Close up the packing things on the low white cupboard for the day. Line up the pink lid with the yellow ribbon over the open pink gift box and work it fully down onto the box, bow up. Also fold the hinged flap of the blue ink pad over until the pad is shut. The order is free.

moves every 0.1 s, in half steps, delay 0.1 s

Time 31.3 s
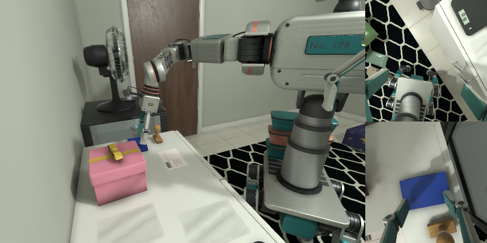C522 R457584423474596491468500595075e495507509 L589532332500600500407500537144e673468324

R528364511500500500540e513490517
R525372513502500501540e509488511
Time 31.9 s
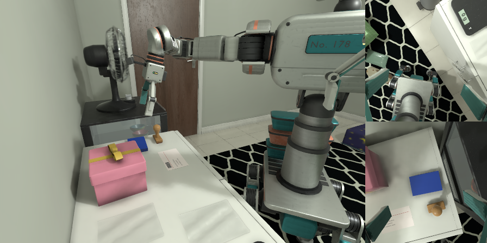C522 R462558425474596491468500595144e498506513 L590531332500600500407500537144e673468324

R500500500500500500500
hold
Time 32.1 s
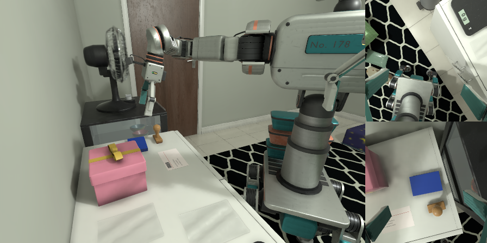C522 R462558425474596491468500595144e498506512 L589532332500600500407500537144e673468324

hold
hold
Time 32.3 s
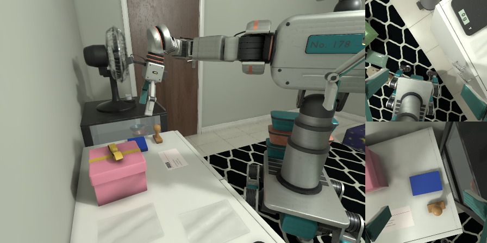C522 R462558425474596491468500595144e498506513 L589532332500600500407500537144e673468324

hold
hold
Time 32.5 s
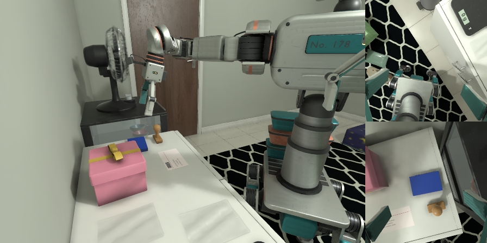C522 R462558425474596491468500595144e498506513 L589532332500600500407500537144e673468324

hold
hold
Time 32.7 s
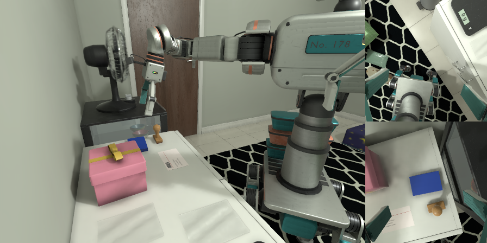C522 R462558425474596491468500595144e498506513 L589532332500600500407500537144e673468324

hold
hold
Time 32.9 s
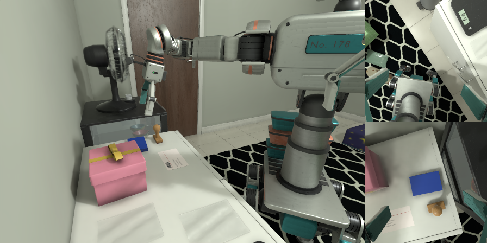C522 R462558425474596491468500595144e498506513 L589532332500600500407500537144e673468324

hold
hold
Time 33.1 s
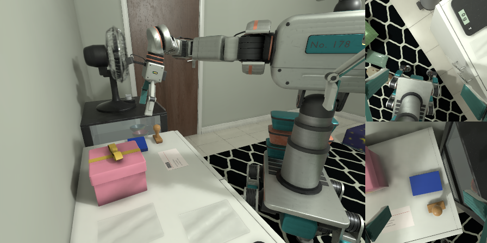C522 R462558425474596491468500595144e498506513 L589532332500600500407500537144e673468324

done
